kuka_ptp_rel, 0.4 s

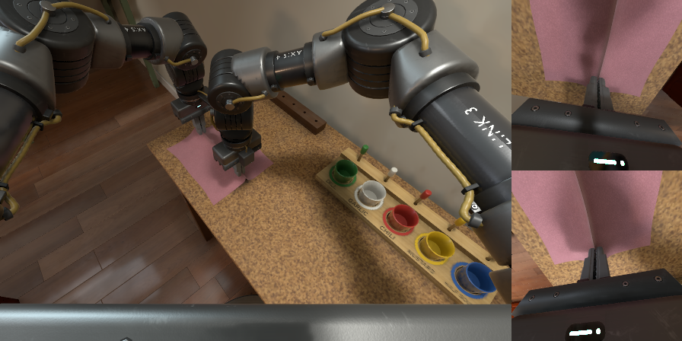R joints 95 -9 -113 80 -67 8 141, 493 44 888, 0 0 -100, 63 -77 0, 2. L joints 95 7 -126 59 -62 22 5, 643 167 887, -1 0 -100, -63 78 0, 2. Torso joints 756. Base. Head 0 56. Camera 121 0 1440, 56 0 -83, 0 -100 0

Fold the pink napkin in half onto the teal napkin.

R: PTP_REL {A1 3.25, A2 0.83, A3 2.80, A4 2.02, A5 -2.52, A6 2.12, A7 0.92}
R: GRIP(4.7)
L: PTP_REL {A1 3.34, A2 0.59, A3 1.24, A4 1.87, A5 -2.60, A6 1.33, A7 0.11}
L: GRIP(5.2)
